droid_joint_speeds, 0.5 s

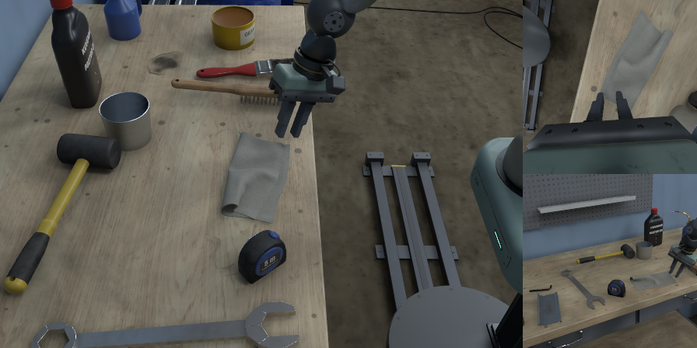R joints 56 25 50 123 -15 27 -112, 497 -60 954, 27 16 -95, 87 38 31, 22. Torso joints 518. Camera 533 699 1600, 1 -71 -71, -100 -2 0

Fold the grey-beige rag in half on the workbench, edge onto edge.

[-1.04, -0.11, -0.66, -0.25, -0.04, 0.28, 1.77, 0.80, 0.000]
